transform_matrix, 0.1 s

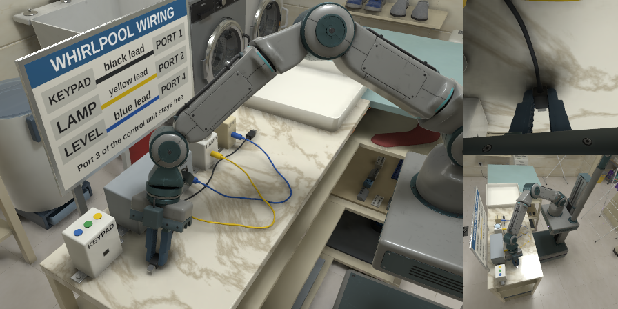R 550 446 16, -6 42 -91, -99 -14 0, 16. Base. Camera 173 844 665, 37 -71 -60, -89 -46 0
matrix: 0.125 -0.990 -0.060 0.550 -0.898 -0.139 0.418 0.446 -0.422 0.002 -0.907 0.016; gripper: 0.016
base: 0.000 0.000 0.000

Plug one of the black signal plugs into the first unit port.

matrix: 0.113 -0.992 -0.055 0.550 -0.900 -0.126 0.418 0.446 -0.422 0.002 -0.907 0.021; gripper: 0.000
